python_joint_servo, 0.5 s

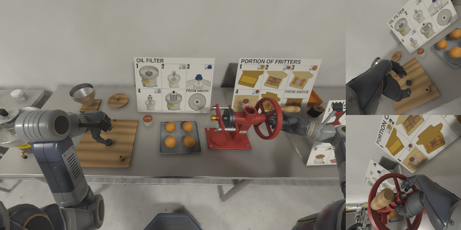R joints 76 54 -64 49 120 -83 19, 502 -402 988, 8 100 -2, 87 -8 -49, 51, tips 15 15 124, 24 81 125, 6 80 125, -10 41 61, -22 39 55. L joints 27 22 -14 131 14 -115 -2, 402 248 1023, 0 0 -100, -100 0 0, 38, tips 15 -20 124, 23 -73 126, 7 -74 125, -10 -40 66, -22 -39 60. Torso joints 621. Base. Head 0 50. Camera 110 -1 1478, 64 0 -77, 0 -100 0
right.servo_j([1.328, 0.945, -1.116, 0.848, 2.089, -1.455, 0.324])
right.gripper.move(0.051)
right.move_thumb(0.015, 0.015, 0.124)
right.move_index(0.024, 0.081, 0.125)
right.move_middle(0.006, 0.080, 0.125)
right.move_ring(-0.010, 0.041, 0.061)
right.move_little(-0.022, 0.039, 0.055)
left.servo_j([0.473, 0.390, -0.238, 2.279, 0.248, -2.009, -0.042])
left.gripper.move(0.038)
left.move_thumb(0.015, -0.020, 0.124)
left.move_index(0.023, -0.073, 0.126)
left.move_middle(0.007, -0.074, 0.125)
left.move_ring(-0.010, -0.040, 0.066)
left.move_little(-0.022, -0.039, 0.060)
torso.move(0.621)
base.move(0.000, 0.000, 0.000)
head.move(0.002, 0.871)

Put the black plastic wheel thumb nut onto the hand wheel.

right.servo_j([1.346, 0.976, -1.087, 0.798, 2.065, -1.448, 0.308])
right.gripper.move(0.048)
right.move_thumb(0.015, 0.016, 0.124)
right.move_index(0.024, 0.079, 0.125)
right.move_middle(0.006, 0.078, 0.125)
right.move_ring(-0.010, 0.041, 0.063)
right.move_little(-0.021, 0.039, 0.059)
left.servo_j([0.474, 0.391, -0.237, 2.280, 0.249, -2.010, -0.042])
left.move_middle(0.007, -0.073, 0.125)
left.move_ring(-0.010, -0.040, 0.065)
left.move_little(-0.021, -0.039, 0.060)
